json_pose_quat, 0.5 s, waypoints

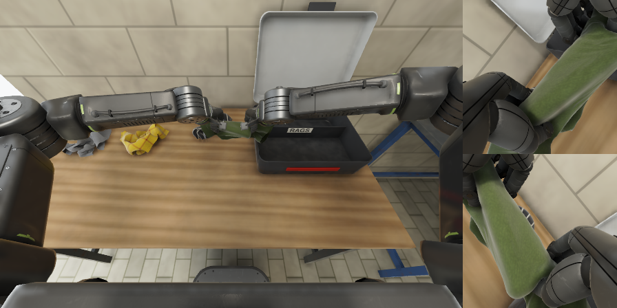R 545 -65 193, 5 1 -100, 96 28 5, 1, tips 15 37 102, 16 54 104, 4 48 104, -10 49 102, -23 50 92. L 550 48 193, 5 -1 -100, -94 34 -5, 1, tips 15 -36 101, 18 -51 105, 4 -48 103, -11 -47 102, -23 -48 92. Base. Head 0 52. Camera 130 0 600, 61 0 -79, 0 -100 0
{"right": {"position": [0.545, -0.065, 0.193], "rotation": [0.016, 0.599, 0.800, 0.021], "gripper": 0.001, "thumb": [0.015, 0.037, 0.102], "index": [0.016, 0.054, 0.104], "middle": [0.004, 0.048, 0.104], "ring": [-0.010, 0.049, 0.102], "little": [-0.023, 0.050, 0.092]}, "left": {"position": [0.550, 0.048, 0.193], "rotation": [0.018, -0.576, 0.817, -0.021], "gripper": 0.001, "thumb": [0.015, -0.036, 0.101], "index": [0.018, -0.051, 0.105], "middle": [0.004, -0.048, 0.103], "ring": [-0.011, -0.047, 0.102], "little": [-0.023, -0.048, 0.092]}, "base": [0.000, 0.000, 0.000], "head": [0.000, 0.907]}

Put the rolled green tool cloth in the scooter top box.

{"right": {"position": [0.546, -0.065, 0.193], "rotation": [0.017, 0.600, 0.800, 0.022], "gripper": 0.000, "thumb": [0.017, 0.057, 0.090], "index": [0.017, 0.038, 0.099], "middle": [0.004, 0.047, 0.102], "ring": [-0.010, 0.049, 0.103], "little": [-0.023, 0.051, 0.092]}, "left": {"rotation": [0.015, -0.572, 0.820, -0.019], "gripper": 0.000, "thumb": [0.017, -0.055, 0.091], "index": [0.017, -0.035, 0.099], "middle": [0.004, -0.044, 0.102], "ring": [-0.010, -0.048, 0.102]}, "base": [0.004, -0.021, 0.001]}
